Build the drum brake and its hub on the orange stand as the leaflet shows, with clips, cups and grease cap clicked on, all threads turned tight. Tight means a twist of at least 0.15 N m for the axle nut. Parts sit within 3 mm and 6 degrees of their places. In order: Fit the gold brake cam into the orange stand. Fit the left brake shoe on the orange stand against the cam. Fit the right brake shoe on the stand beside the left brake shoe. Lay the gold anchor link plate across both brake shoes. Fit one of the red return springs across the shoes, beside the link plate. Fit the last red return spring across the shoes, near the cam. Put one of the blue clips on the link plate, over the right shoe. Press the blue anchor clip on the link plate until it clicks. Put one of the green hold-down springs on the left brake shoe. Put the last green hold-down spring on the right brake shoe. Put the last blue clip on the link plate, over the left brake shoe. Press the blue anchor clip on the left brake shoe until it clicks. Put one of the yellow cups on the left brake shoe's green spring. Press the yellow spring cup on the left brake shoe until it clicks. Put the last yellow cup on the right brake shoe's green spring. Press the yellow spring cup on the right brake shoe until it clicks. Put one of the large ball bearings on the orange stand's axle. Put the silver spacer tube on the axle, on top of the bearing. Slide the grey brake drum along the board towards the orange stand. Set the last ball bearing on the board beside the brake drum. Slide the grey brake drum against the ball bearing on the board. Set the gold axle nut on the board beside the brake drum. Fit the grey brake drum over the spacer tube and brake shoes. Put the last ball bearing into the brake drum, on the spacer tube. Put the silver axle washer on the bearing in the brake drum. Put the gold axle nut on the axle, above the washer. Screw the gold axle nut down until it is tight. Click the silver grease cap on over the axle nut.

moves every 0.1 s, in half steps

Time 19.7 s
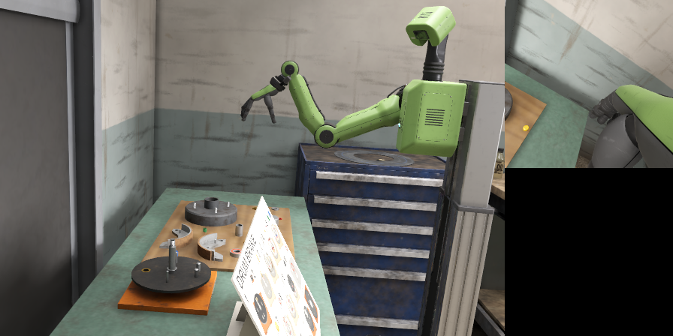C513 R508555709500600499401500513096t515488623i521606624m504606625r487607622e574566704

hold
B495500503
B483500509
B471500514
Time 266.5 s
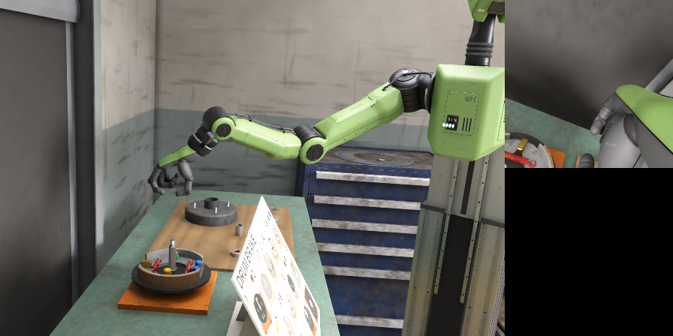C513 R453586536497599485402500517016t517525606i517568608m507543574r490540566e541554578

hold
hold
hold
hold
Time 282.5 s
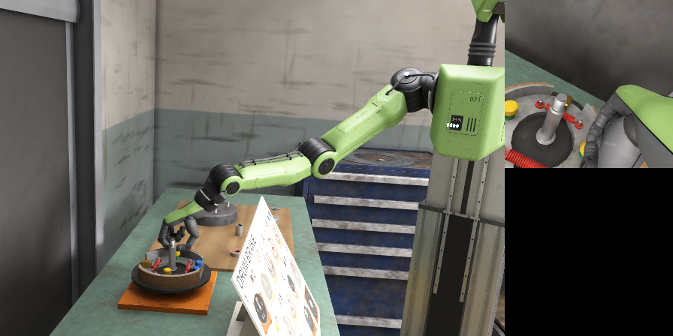C513 R459619527496599485400497504000t517540604i519551606m506544567r490540559e547563573

R503480501503504497500m500500497r500501498
R503454501502506499500m500500497r500501498
R503448501m500501498
R503472501500502500500m500501498r500501499
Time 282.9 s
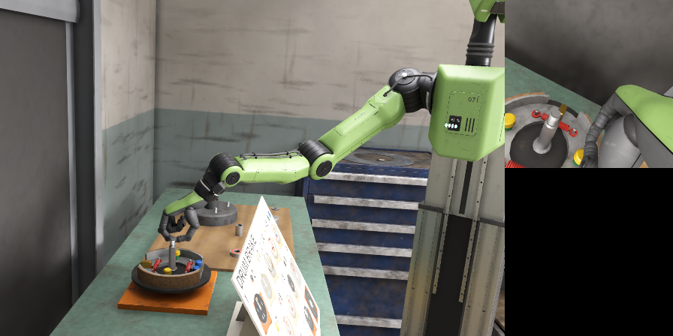C513 R459612527497599486400497507000t517540605i519551607m506544564r490541557e547564575

Rm500501499
Rr500501499
Rr500501499
Rt501505498i501494497m500501499
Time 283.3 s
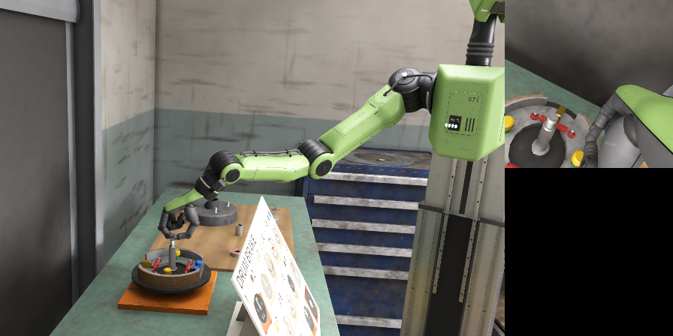C513 R459612527497599486400498507000t517540605i519551607m506545563r490542556e547564575

Rt501502500i500497499m500501498r500501499
Rt501500502i500500501m500500501
Rt501491511i498515514m499496516r499500500
Rt499470519i499535520m498513549r500498504
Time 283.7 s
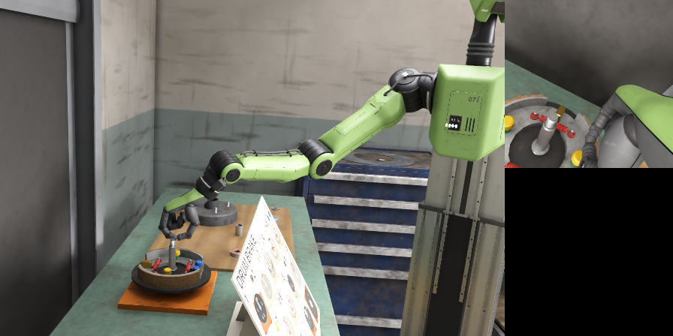C513 R459611527497599486400498507000t518538609i518555613m506543566r490543555e547564575

Rt496458515i503545513m499544558r500497507
Rt499460505i506535502m499557542r500499505
Rt500479500i505517498m502542515r500499506
Rt500490498i503508498m502520501r500499505
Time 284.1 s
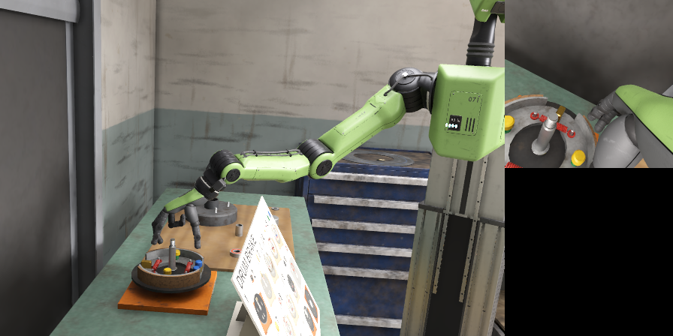C513 R459611527497599486400498507086t516494624i522601626m505590626r490541561e547564575

Rt499496499m501512499
hold
hold
R515490528503512497500t500504501i500498501m500497500
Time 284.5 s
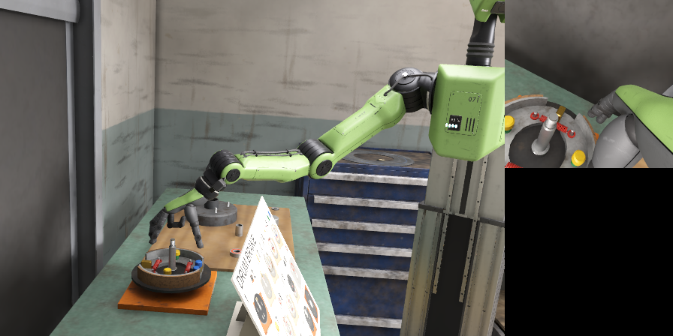C513 R459611527497599486400498507096t515488623i524605624m506606625r490540566e547564575

R532480558503526492500t500511501i500489501m500488500
R551486579505534491500t500513501i500489501m500488500
R562496587508536493500t500513500i500489500m500488500
R571502588509536494500t500512500i500490500m500488500
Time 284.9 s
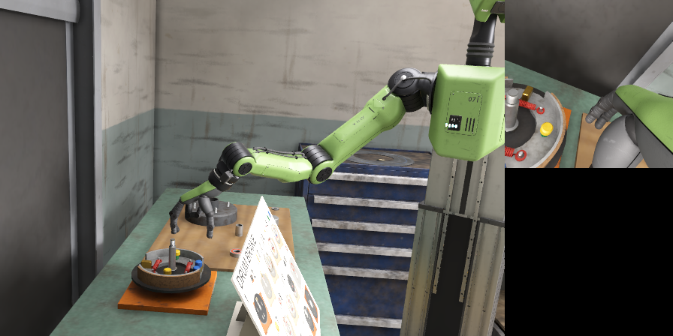C513 R469609542499600490404502530076t515502624i524593626m506593625r490540566e550571588

R576502584509536494500t500512500i500489500m500488500
R579506581511534496500t500507500i500490500m500495500
R579514576510530498500t500505500i500496500m500495500
R577532571508522499500t500499500i500501500m500499500
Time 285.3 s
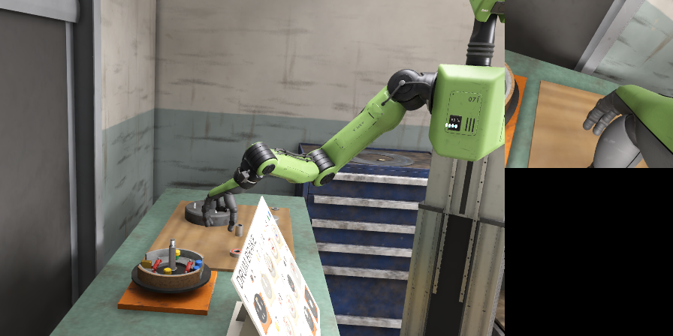C513 R486610560499600497415501552054t515513624i524581626m506582625r490540566e555577605

R569548561508514499500t500505500i500499500m500496500r500501499
R546556540t500501500m500498500r500501500
R524552518501500497500t500504500i500497500m500498500
R509534505501498497500t500499500i500499500m501500500r500500501
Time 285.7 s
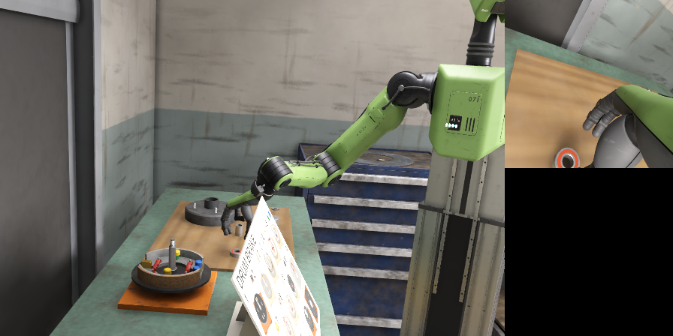C513 R497621569499600500418500557050t515515624i524580626m506579625r490541566e562580615

R503512501m500501500
hold
R502498499500500500500
R499502498500496500500
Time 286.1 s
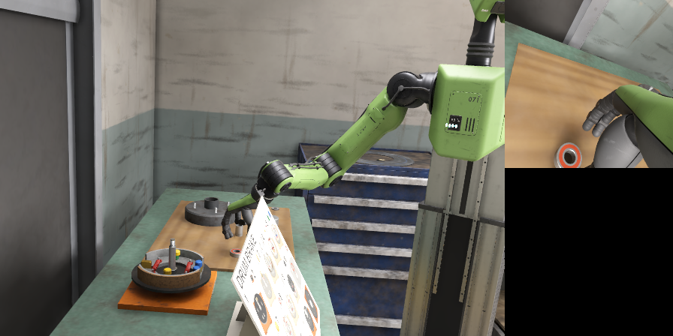C513 R497623570500600500417500556051t515514624i524580626m506580625r490540566e563580615

R499524496500484500500
R498546494500472500500
R500546496500472500500
R501534497500480500500
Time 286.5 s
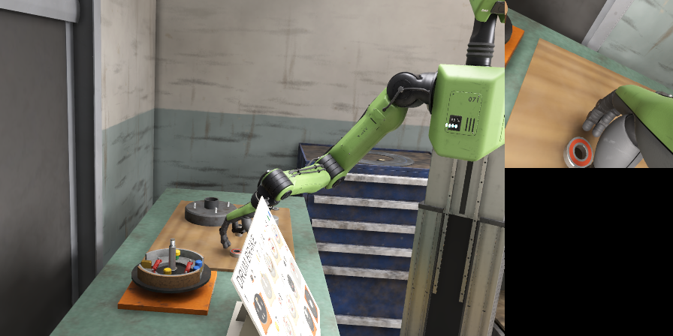C513 R497630569500600500409500542051t515514624i524580626m506580625r490540566e565582617

R499520498500488500500
hold
R502500499
Rt500504500i500495500m500496500
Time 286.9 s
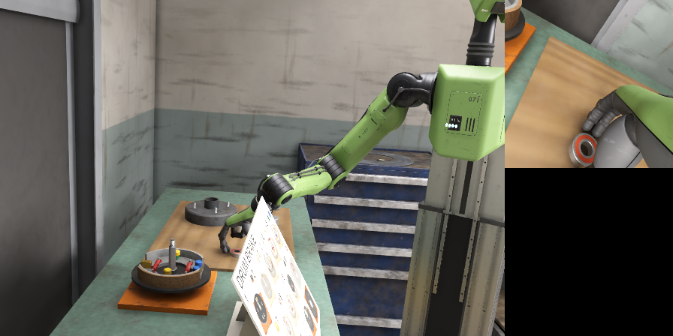C513 R497633568500600500407500537051t515514624i524580626m506580625r490540566e566582618

Rt500510500m500489500
Rt500505500i500494500m500493500
Rt500504500i500494500m500495500
Rt500500499i500498500m500499500
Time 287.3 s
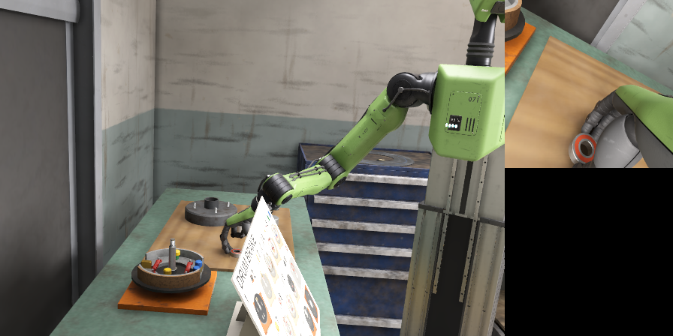C513 R497632568500600500407500538037t515521625i524574626m506572625r490540566e566582618

Rt501511497i500495498m500494498r500500498
Rt502522494i499491497m500490496r500500497
Rt502524494i499489497m500489496r500500497
Ri499488497m500488496r500500497
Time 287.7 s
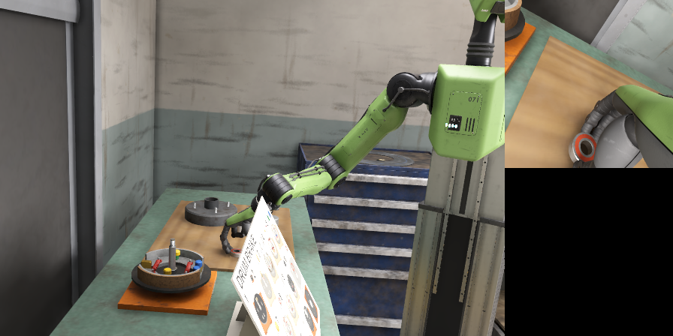C513 R497633568500600500407500538032t516524624i524571625m506570625r490541563e566582618

Rr500500497
Rt501521494i498488498m500489497r500500497
Rt501520495i498490498m500490497r500501497
Rt501518495i498491498m500491497r500501497
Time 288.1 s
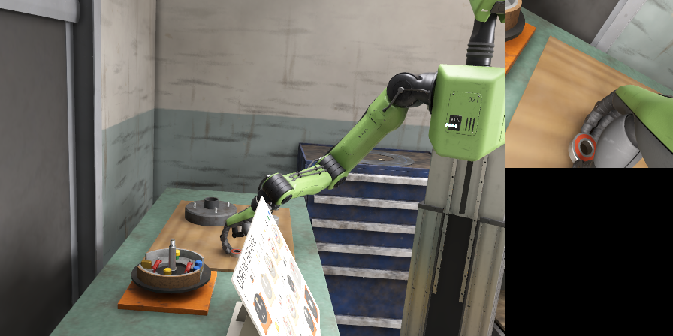C513 R497633568500600500407500538032t516524624i524571625m506570625r490541560e566582618

R500496500t501516496i499492498m500492497r500501497
R500482500501504502500t500514497m499493498
R496464501501510502500t500513497i499493499r500501498
R477444507503522503500m500493498
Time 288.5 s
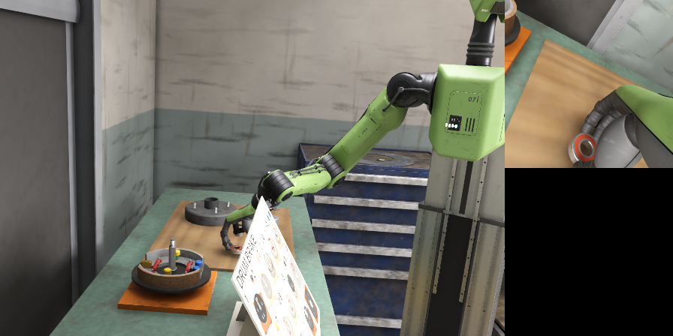C513 R496629569499600501409499541033t515523624i524571625m506570625r490542556e565581618

R455428516505534502500t501513497r500501499
R439420526505542502500
R432418535505544502500
R435414543503546503500
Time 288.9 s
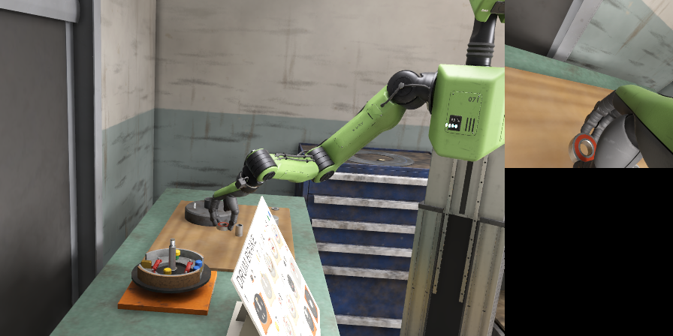C513 R484612574498600504424496565033t515523624i524571625m506570625r490543556e554574610

R443416546503546501500
R458430540500538500500t501512498i499494499m500494498
R472448533500528500500
R487472520500516500500
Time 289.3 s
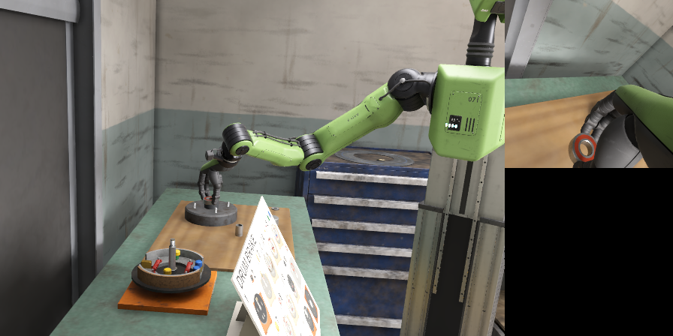C513 R474597582500600505446496584033t515523624i524571625m506570625r490543556e544565605

hold
hold
hold
Rt501511498 B501500501
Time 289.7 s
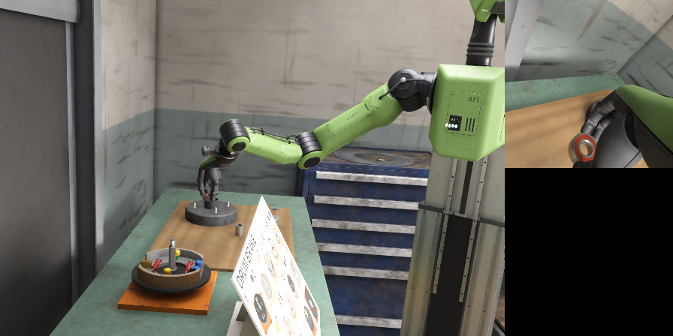C513 R474596583500600505448496586033t515523624i524571625m506570625r490543556e544564605

Ri499495499 B508500510
Rm500495499 B520500527
R499500492 B533501545
B542502558
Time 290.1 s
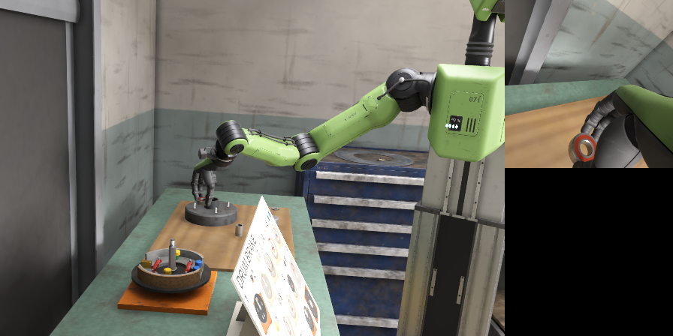C513 R470596564499600504442496582033t515523624i524571625m506570625r490543556e538564590

B546503563
R503500497 B544503559
B537502548
B526501531
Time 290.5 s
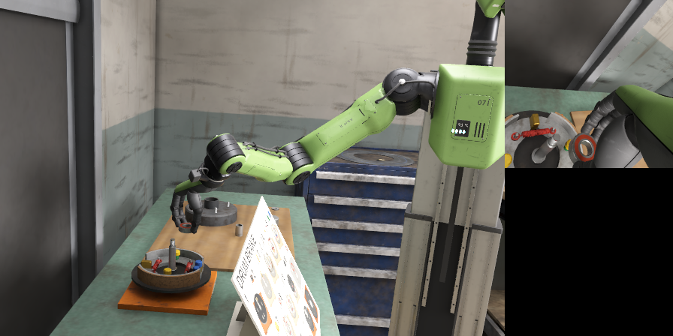C513 R467597513499600505429496570033t515523624i524571625m506570625r490543556e530564553

R500496506t500510498 B512500514
R499496509
R499496509
hold
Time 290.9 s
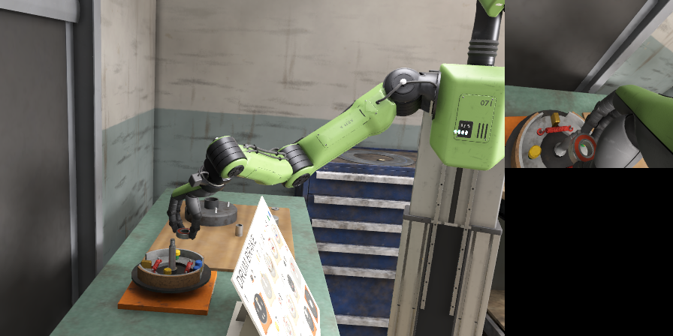C513 R467596508498600505427495568033t515523624i524571625m506570625r490543556e529564548

hold
hold
hold
hold
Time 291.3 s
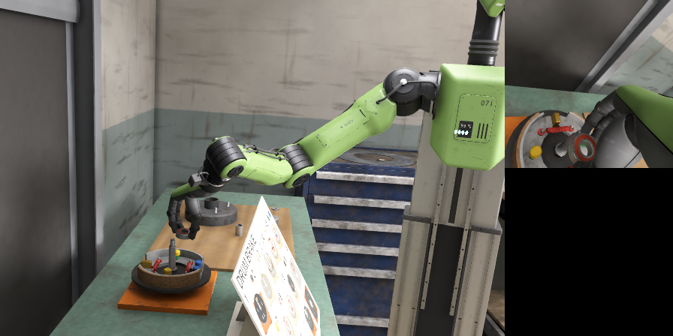C513 R467596507498600505427495568033t515523624i524571625m506570625r490543556e529564548

R487498510498514501500
R472498517496528500500
R468498521495536498500
R468500523495538498500
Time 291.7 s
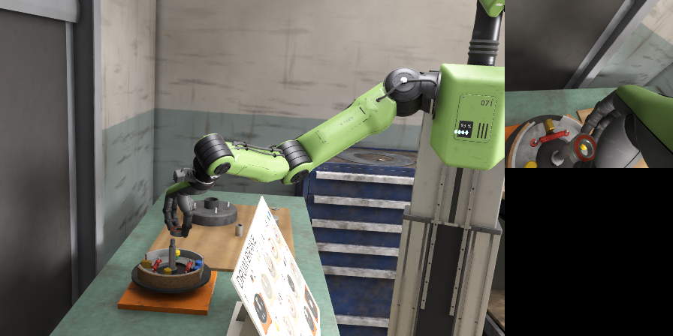C513 R462596510500600502440498580033t515523624i524571625m506570625r490543556e527560544

R479510519495528498500
R492518512497516499500
R500514504
hold
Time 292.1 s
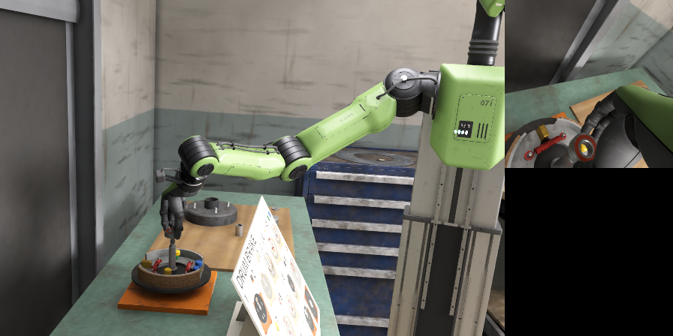C513 R459599513501600499452501588033t515523624i524571625m506570625r490543556e526558541

hold
hold
R500502500500496500500
R500508500502490499500
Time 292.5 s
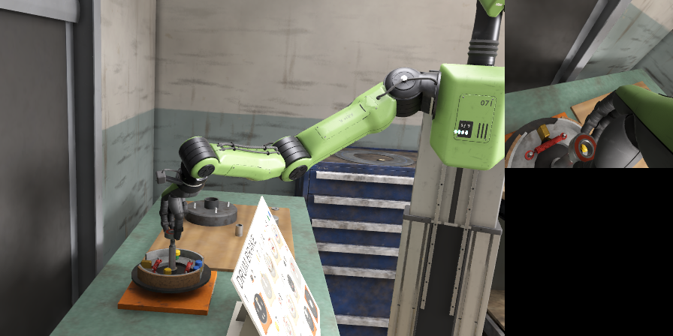C513 R459600513501600500450501587033t515523624i524571625m506570625r490543556e526558541

R500520500502490499500
R500530500500494500500
R500530500500496500500
R500526500500496500500
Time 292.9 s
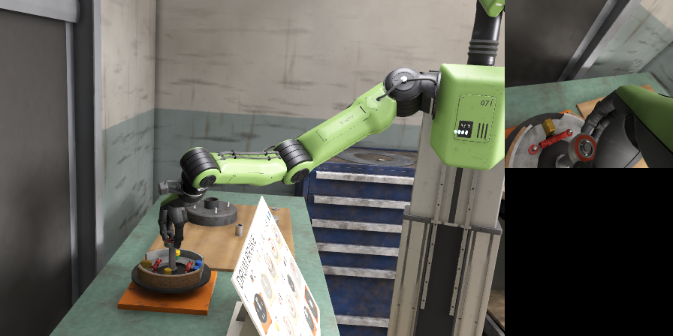C513 R459605513502600501446500584033t515523624i524571625m506570625r490543556e527560542

R501530497500494500500
R502540499500490500500
R500546500500488500500
R500544500498488501500
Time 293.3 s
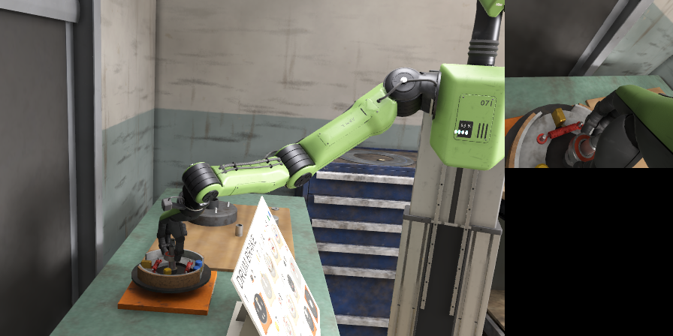C513 R459613513502600501441501581033t515523624i524571625m506570625r490543556e529563543

R500536500500488500500
R502528499500490500500
R502514499
hold
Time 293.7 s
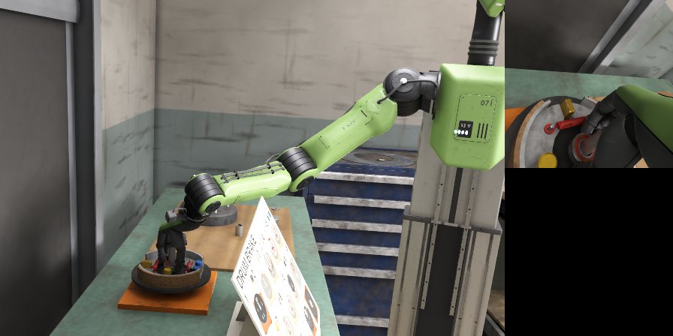C513 R460619513502600501436501576033t515523624i524571625m506570625r490543556e530565544

hold
R500500500t501507498i500496499m500496498
Rt500502500i500499500m500499500
Rt500499500i500501500m500501500
R500500500500498500500t500498500i500503500m500502500
Rt500497500i500504500m500504500
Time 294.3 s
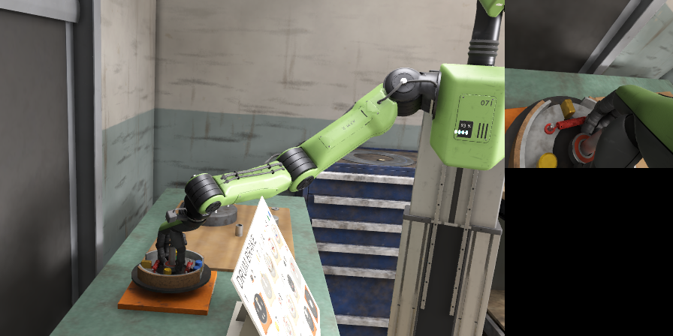C513 R459620513502600501435500576038t515520624i524573625m506572625r490543556e530565544

hold
Rt500498500m500503500r500499502
Rr500499505
R500494500r500497506
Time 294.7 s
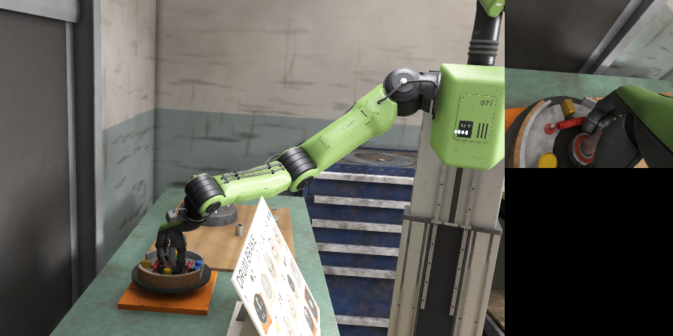C513 R459620513502600501435500576043t515518624i524576625m506576625r490542559e530565544

R501478497500504500500r500498506
R501456497501508502500r500499505
R502438499501510502500r500500504
R502428499503510501500t500504500i500495500m500496500
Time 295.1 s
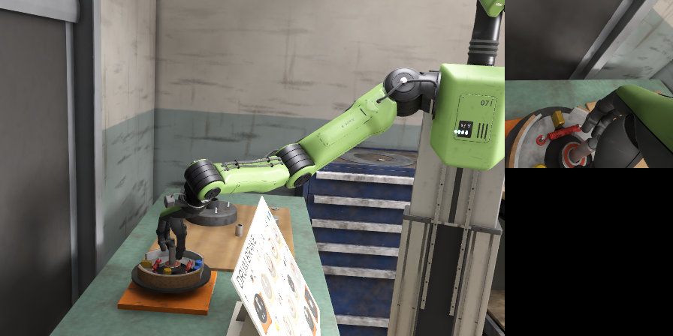C513 R459609513501600501439499580043t515518624i524576625m506576625r490540565e529563544

R510424494504498505500t500508499i499496499m500496499
R523426489506482510500t500503500i500497500m500497500
R542448486507468512500t501508499i500496499m500496499r500500499
R554472485508462514500t501516496i499491498m500492498r500500497
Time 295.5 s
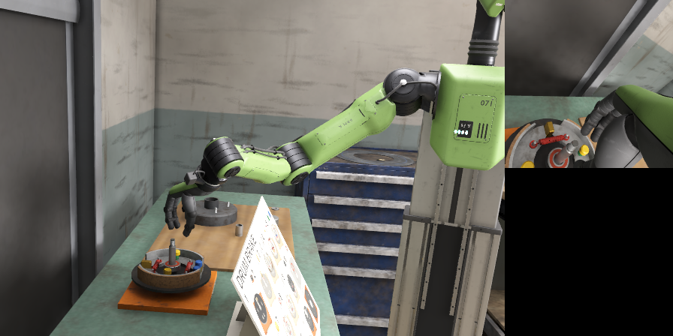C513 R464596511493600504431492572032t515524624i524571625m506571625r490540566e528563550

R555492487506466510500t500502500i500499500m500499500r501500500
R544500491505474507500t499492501i500504501m500503501r500500502
R523502493503486501500t499489502r500500502
Rt500494501
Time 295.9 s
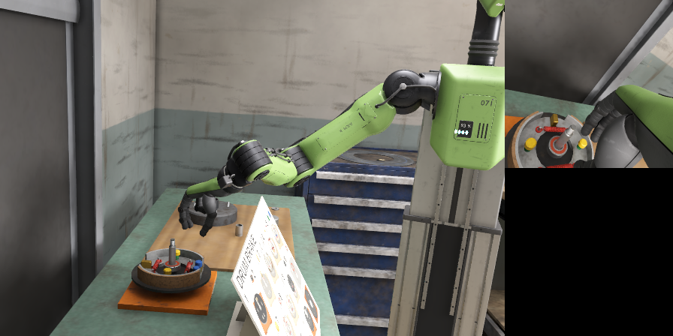C513 R473595509487599506419486556033t515523624i523571625m506571625r490540566e530567559

hold
R499500498500500500500
R500500500 B500500499
B500500493
